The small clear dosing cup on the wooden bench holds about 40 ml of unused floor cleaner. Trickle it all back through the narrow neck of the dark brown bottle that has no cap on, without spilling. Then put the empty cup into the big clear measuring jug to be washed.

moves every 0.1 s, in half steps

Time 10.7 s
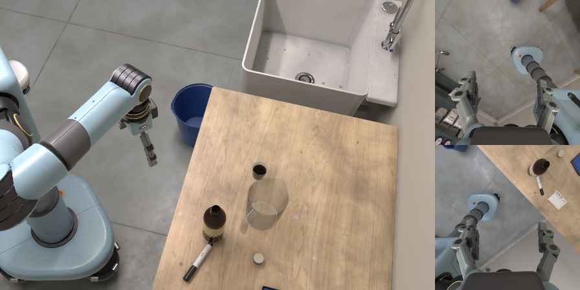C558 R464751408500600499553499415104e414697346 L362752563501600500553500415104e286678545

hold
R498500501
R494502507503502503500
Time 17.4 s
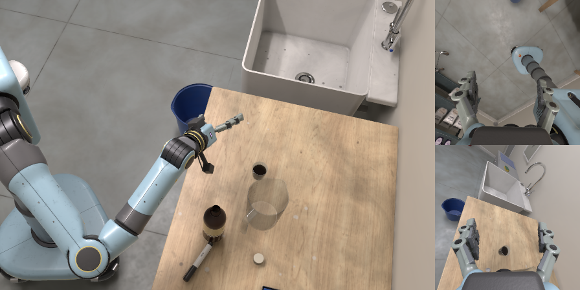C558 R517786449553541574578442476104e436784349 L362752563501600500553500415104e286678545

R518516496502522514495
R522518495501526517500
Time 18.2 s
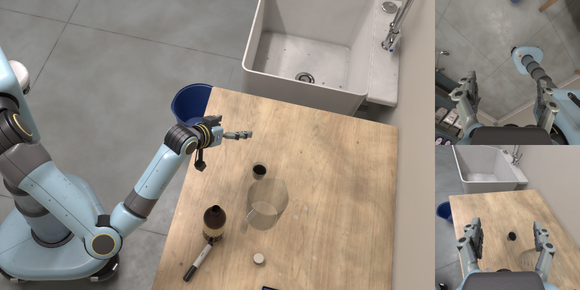C558 R527795447565556551574465443092e440802368 L362751563501600500553500415104e286678545

R524524496502532523500
R524524496501532522500
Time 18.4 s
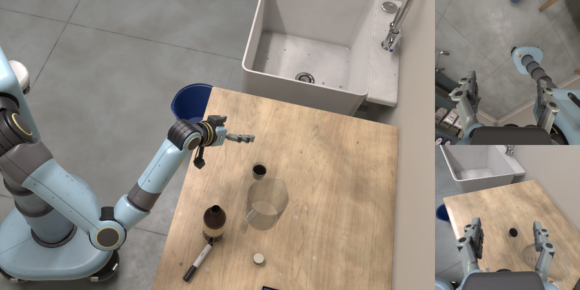C558 R529798447566561544570472435092e441805375 L362752563501600500553500415104e286678545

R524524494501532522495
R522524495503532521500
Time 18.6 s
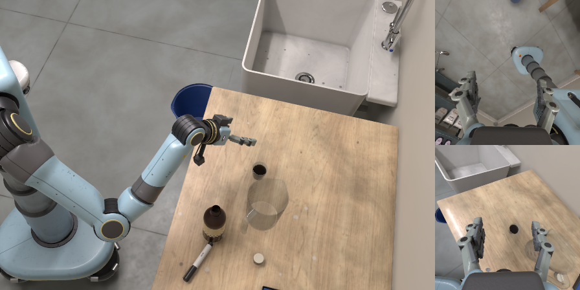C558 R532800446566565537564477427087e443807382 L362752563501600500553500415104e286678545

R522522495503532521500
R522524495501532522500
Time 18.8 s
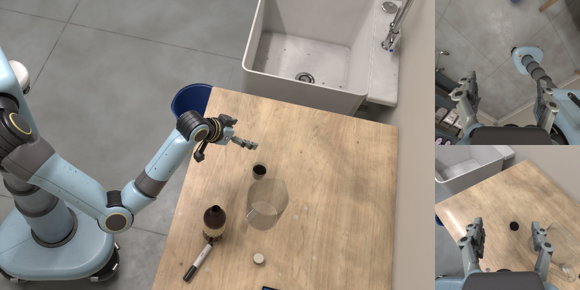C558 R534802445565570531557482420087e444808388 L362752563501600500553500415104e286678545

R522524495501532522496
R522524495502532523500
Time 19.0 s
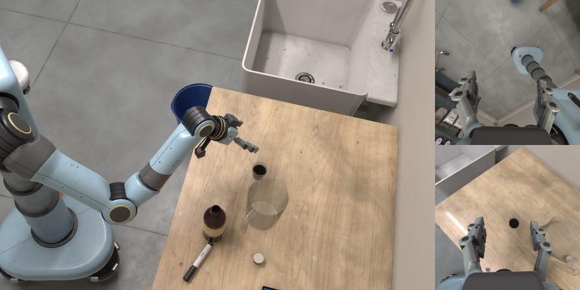C558 R536805445563574526551486415083e446808394 L362752563501600500553500415104e286678545

R522522495502530523497
R522522495501530522500
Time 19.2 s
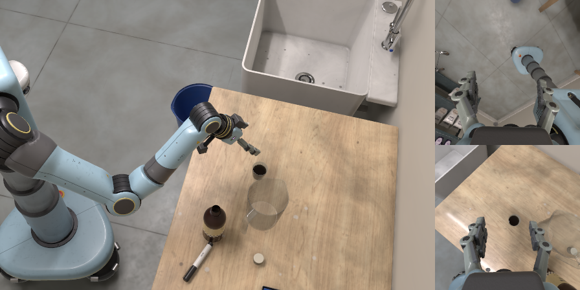C558 R539808444558580518541491409080e448807400 L362752563501600500553500415104e286678545

R520524496501532522500
R520524496501532522500
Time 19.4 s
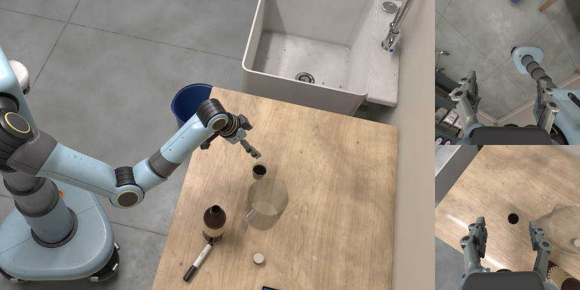C558 R541810444553584512531494405080e450806405 L362752563501600500553500415104e286678545

R520522496501532522495
R520522496503532521500
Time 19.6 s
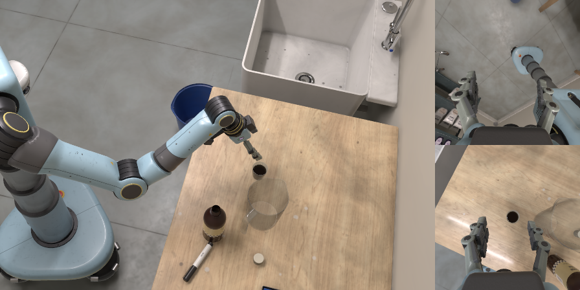C558 R543813443548588507520497402075e452803410 L362752563501600500553500415104e286678545

R520522496503532521500
R520522496501530522500
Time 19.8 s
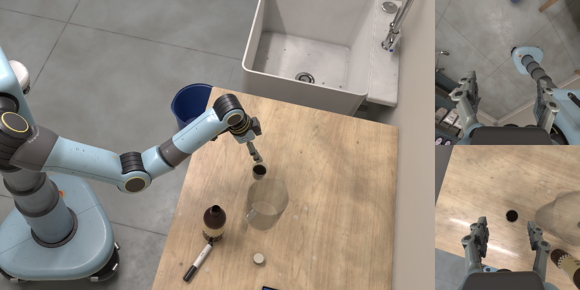C558 R545815443542591503509499400075e454800414 L362752563501600500553500415104e286678545

R521522497501530522496
R519526498502528519500
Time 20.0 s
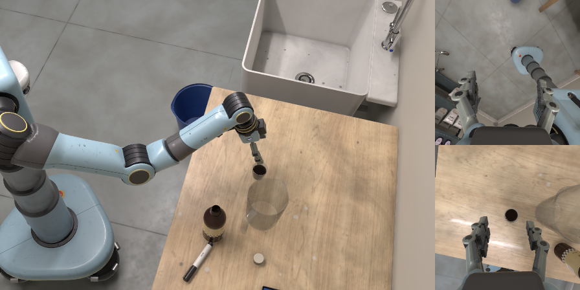C558 R547818442534594499499500400071e457795418 L362752563501600500553500415104e286678545

R516530497501526517500
R512538497501520513500
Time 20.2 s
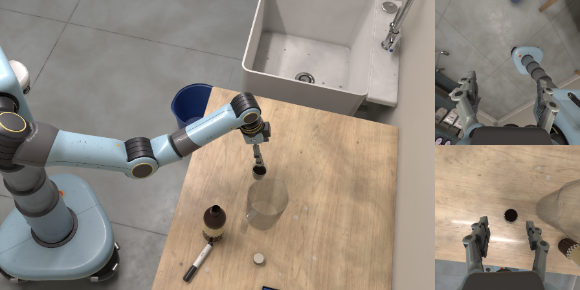C558 R549821442528596497490500401071e459791420 L362752563501600500553500415104e286678545

R508544499500514509500
R505546498500508504500
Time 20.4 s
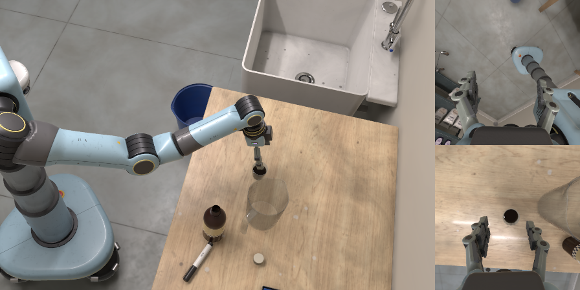C558 R549826442525597496485499401071e460789422 L362752563501600500553500415104e286678545

R502536499
R500522500
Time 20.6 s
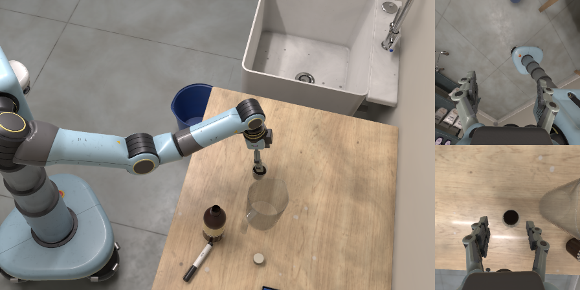C558 R549830442525597496485500401071e460789422 L362752563501600500553500415104e286678545

R500510500
hold
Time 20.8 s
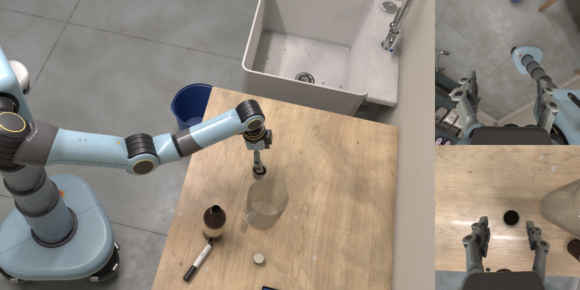C558 R550830442525597496485500401071e460789422 L362752563501600500553500415104e286678545

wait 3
R499500498
R500506496
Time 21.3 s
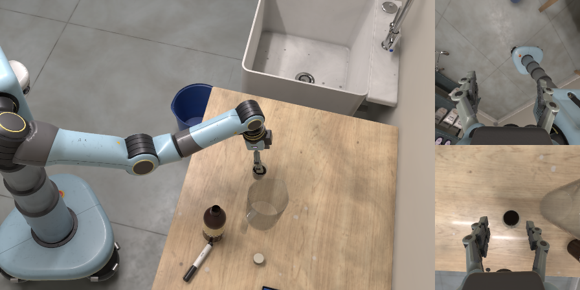C558 R550830442526597496485500401071e460790422 L362752563501600500553500415104e286678545

R501516493500500500497
R502528490
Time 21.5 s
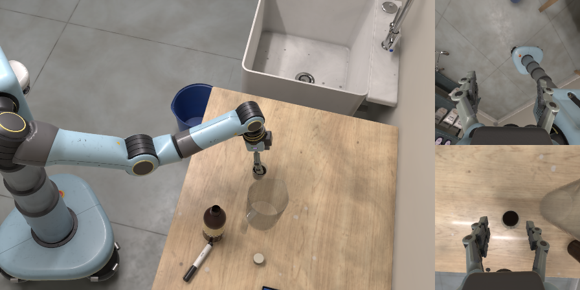C558 R550832441525597496485500401071e460790422 L362752563501600500553500415104e286678545

R501538488
R500542491502500499495
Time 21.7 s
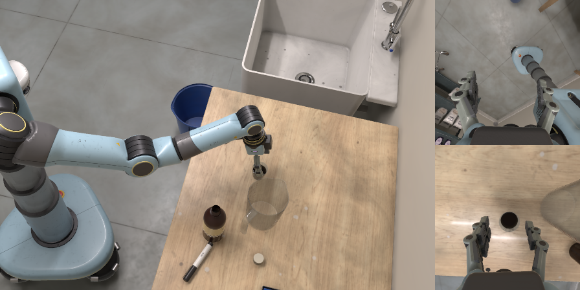C558 R550836440525597496485500401068e459791421 L362752563501600500553500415104e286678545

R500540496502500499494
R500532500
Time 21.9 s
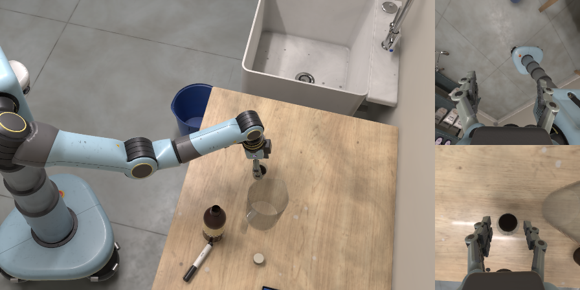C558 R550840439526597496485500401062e459792421 L362752563501600500553500415104e286678545

R498520501
R498510501
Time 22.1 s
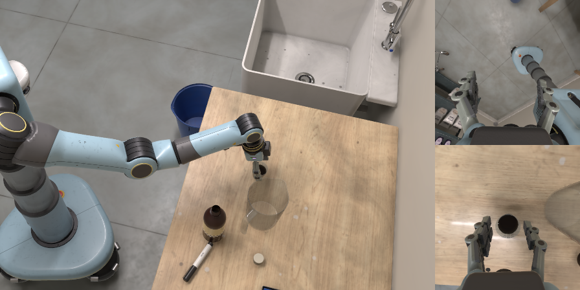C558 R550842439525597496485500401062e459792421 L362752563501600500553500415104e286678545

hold
hold
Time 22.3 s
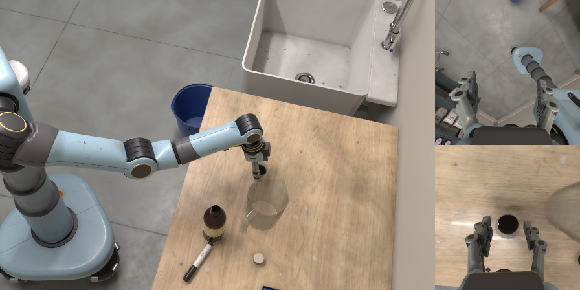C558 R550843439526597496485500401062e459792421 L362752563501600500553500415104e286678545

R500498500500498500480
hold
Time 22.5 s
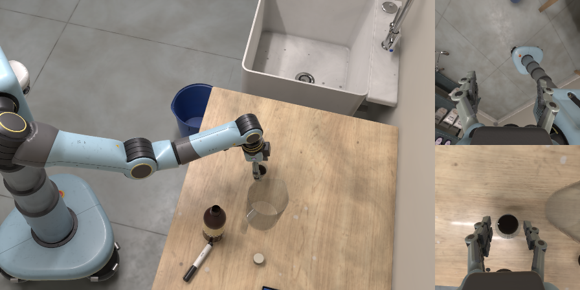C558 R550843439526597496485500401061e459792421 L362752563501600500553500415104e286678545

R500498500500500500500
hold
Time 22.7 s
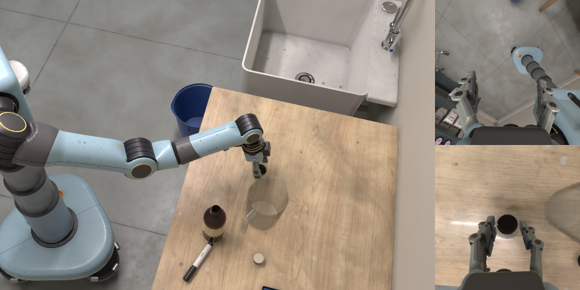C558 R550843439526597496485500401047e459792421 L362752563501600500553500415104e286678545

hold
hold
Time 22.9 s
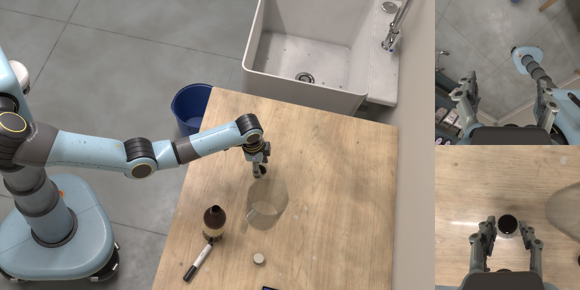C558 R550843439526597496485500401046e459792421 L362752563501600500553500415104e286678545

R500498500500500500495
hold
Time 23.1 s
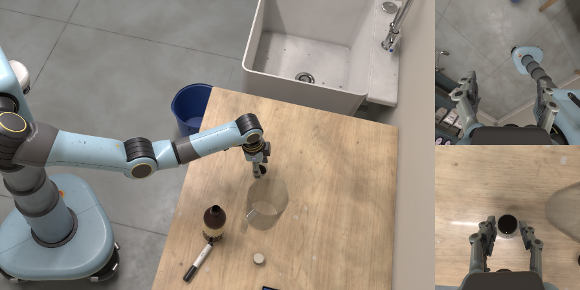C558 R550843439525597496485500401046e459792421 L362752563501600500553500415104e286678545

hold
hold
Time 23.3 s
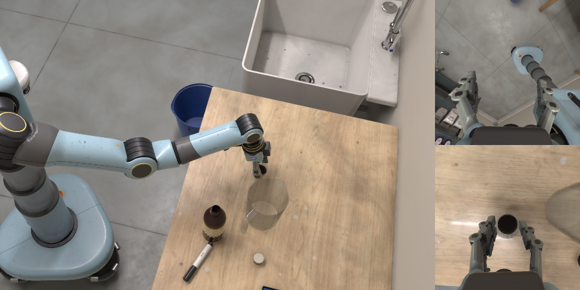C558 R550843439525597496485500401046e459792421 L362752563501600500553500415104e286678545

hold
hold
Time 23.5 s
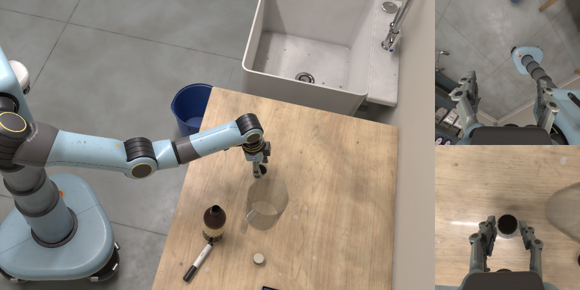C558 R550843439525597496485500401046e459792421 L362752563501600500553500415104e286678545

hold
R497500499
